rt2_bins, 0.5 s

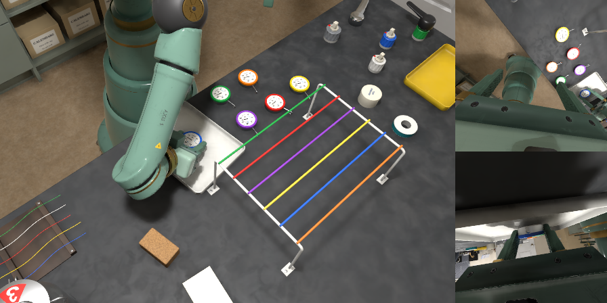R 231 -347 822, 24 77 -60, -96 29 0, 49. L 347 -27 1018, -1 1 -100, 1 -100 -1, 110. Camera 368 -803 1569, -6 51 -86, 98 18 4

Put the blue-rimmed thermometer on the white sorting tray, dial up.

0 128 127 127 128 127 127 148 128 128 128 128 128 128 0
